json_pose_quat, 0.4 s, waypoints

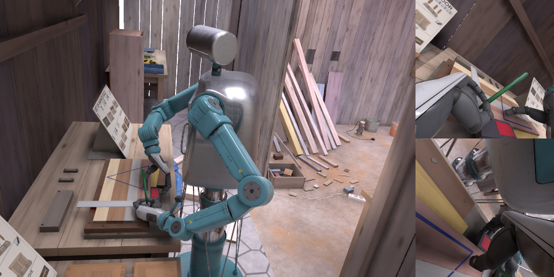R 234 183 61, 24 52 -82, -96 3 -26, 58, tips 15 10 124, 21 83 126, 3 83 125. L 235 277 73, 34 -93 -11, -93 -35 6, 0, tips 18 -37 107, 19 -54 108, 6 -45 63. Base. Camera -61 1246 788, 8 -91 -41, -99 -13 9
{"right": {"position": [0.234, 0.183, 0.061], "rotation": [0.285, -0.689, 0.659, 0.099], "gripper": 0.058, "thumb": [0.015, 0.010, 0.124], "index": [0.021, 0.083, 0.126], "middle": [0.003, 0.083, 0.125]}, "left": {"position": [0.235, 0.277, 0.073], "rotation": [0.397, 0.623, -0.408, 0.536], "gripper": 0.000, "thumb": [0.018, -0.037, 0.107], "index": [0.019, -0.054, 0.108], "middle": [0.006, -0.045, 0.063]}, "base": [0.000, 0.000, 0.000]}

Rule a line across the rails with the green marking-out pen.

{"right": {"position": [0.238, 0.184, 0.061], "rotation": [0.287, -0.686, 0.662, 0.097], "gripper": 0.043, "thumb": [0.015, 0.011, 0.124], "index": [0.021, 0.083, 0.125], "middle": [0.004, 0.074, 0.124]}, "left": {"position": [0.251, 0.281, 0.072], "thumb": [0.021, -0.056, 0.094], "index": [0.023, -0.036, 0.094]}}
